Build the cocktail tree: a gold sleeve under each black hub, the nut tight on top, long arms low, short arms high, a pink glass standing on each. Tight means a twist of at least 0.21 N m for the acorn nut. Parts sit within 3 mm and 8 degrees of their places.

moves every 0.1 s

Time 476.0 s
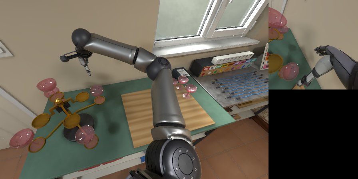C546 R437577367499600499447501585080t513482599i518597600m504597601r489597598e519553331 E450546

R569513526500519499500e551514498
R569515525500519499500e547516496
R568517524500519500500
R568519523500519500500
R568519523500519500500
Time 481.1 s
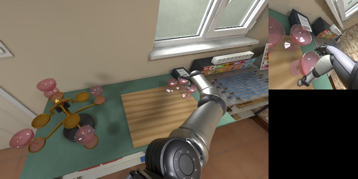C546 R606642397500600500570500572080t512483600i518595601m504596602r489596599e571580309 E450546

Ri500494503m500495503r500495503
Rt500507503i500496502m500495502r500495502
Ri500496502m500495501r500494501
Rt500505502m500495501
Rt500503501i500497501m500494500r500495500
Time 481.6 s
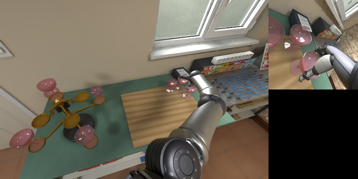C546 R606642398500600500570500572080t512491604i518588605m504588605r490587602e571580309 E450546

Rt500502501i500496501m500495500r500495500
Rt501500500i500494501m500495500r500495500
Ri500499500m500495500r500495500
Rm500495500r500495500
Rm500499500r500495500
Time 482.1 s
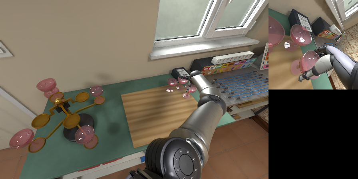C546 R606642397500600500570500572079t513491604i518585605m504580605r490579602e571580309 E450546

Rt499509502i500496501r500498500
Rt499515503i499493501m500498500
Rt499518503i499491502m500496500r500498500
Rm500494500r500496500
Ri500493501
Ri500492501
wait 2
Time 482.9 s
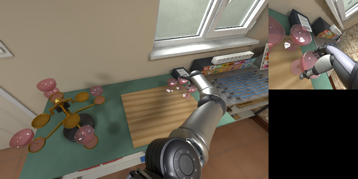C546 R606642397500600500570500572073t513495605i518581606m503581605r489578602e571580309 E450546

R497491498500499500500
R493483498500497500500
R481476496500492500500e513502483
R467474493500486500500
R451472490501479500500
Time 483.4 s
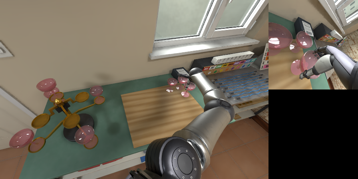C546 R598635396500600500561500579073t513495605i518581606m503581605r489578602e575581304 E450546

R441471488501474500500
R434471487500471500500
R431472487500471500500
R430473487500471500500
R430474487500471500500
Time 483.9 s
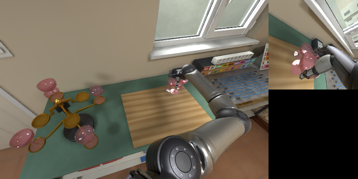C546 R570622391500600501523499597073t513495605i518581606m503581605r489578602e581580294 E450546

R429474487500471501500t498513502i499494501r501495500
R429475486499472501500e497501506
R428475486499472501500
R428475486500472500500
R428475485500473500500
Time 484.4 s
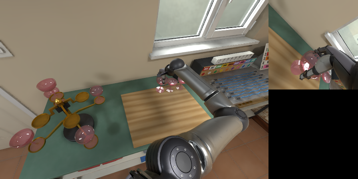C546 R539611385500600501480499598073t512495605i518581606m503581605r490578602e580580296 E450546

R429475484500474501500
R429475483499474501500
R429476483499474501500
R429476482500474500500
R429476482500475500500
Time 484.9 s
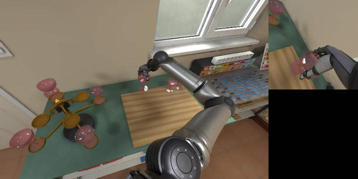C546 R508601377499600501443499582073t512495605i518581606m503581605r490578602e574576306 E450546

R429476480500475501500
R430476480500476501500
R430477479500476501500
R430477478500476500500
R430477476500476500500t500514502
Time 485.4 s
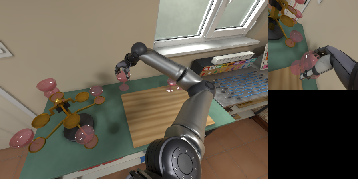C546 R477591368499600500417499556073t512495605i518581606m503581605r490578602e561570319 E450546

R430477475500477500500
R430478474500478501500
R431479473500478501500
R431480471500478501500
R432481469500479501500e445483513
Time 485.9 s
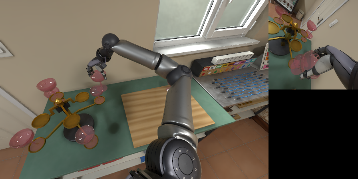C546 R446581357498600499403499524073t513495605i518581606m503581605r490578602e540560329 E450546

R433482468500480501500e443485509
R438485468500481501500e445488505
R451491473500485501500
R466496479500490500500
R482498488
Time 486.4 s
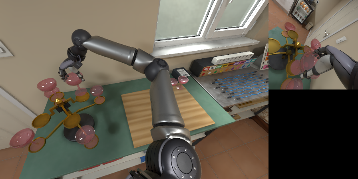C546 R424577345499600499400499501073t513495605i518581606m503581605r490578602e518554331 E450546

R493499494500498500500
R498499497
hold
hold
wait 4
R501499498
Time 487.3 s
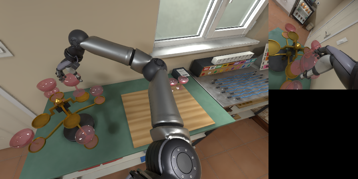C546 R423577344498600498400498500073t513495605i518581606m503581605r490578602e516554331 E450546

R502499498t499512502m501494500r500495501
hold
hold
Ri500495501r500497500
hold
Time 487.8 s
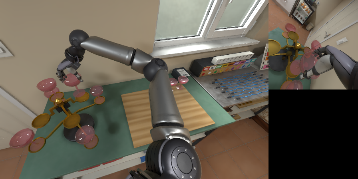C546 R423577344498600498400498500073t513494605i518581606m504580605r489578602e517554331 E450546

hold
R500506499501500500500
R501513499502500500500
R501520499503500500500
R501521499
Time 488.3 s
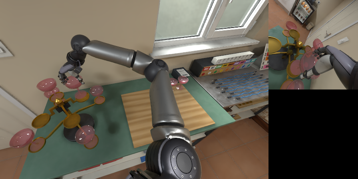C546 R424582345499600501400499500073t513494605i518581606m504580605r489578602e518555331 E450546

R500518499
R500514499
hold
R500503499
hold
hold
